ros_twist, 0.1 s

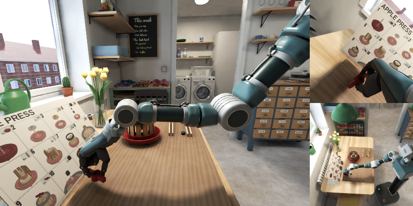R 663 -339 809, 1 0 -100, 97 -25 1, 11, tips 15 28 124, 16 65 125, 7 44 68, -10 40 61, -21 40 55. Base. Camera 595 98 1136, -28 -93 -24, -96 29 -1

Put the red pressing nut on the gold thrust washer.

twist: {linear: {x: -0.125, y: -0.179, z: 0.103}, angular: {x: 0.00, y: 0.02, z: 0.39}}
gripper: {position: 0.000}
thumb: {thumb_x: 0.000, thumb_y: 0.000, thumb_z: 0.000}
index: {index_x: 0.000, index_y: 0.000, index_z: 0.000}
middle: {middle_x: 0.000, middle_y: 0.000, middle_z: -0.018}
ring: {ring_x: 0.000, ring_y: -0.001, ring_z: -0.014}
little: {little_x: -0.003, little_y: 0.008, little_z: -0.010}
cmd_vel: {linear: {x: 0.000, y: 0.000}, angular: {z: 0.00}}
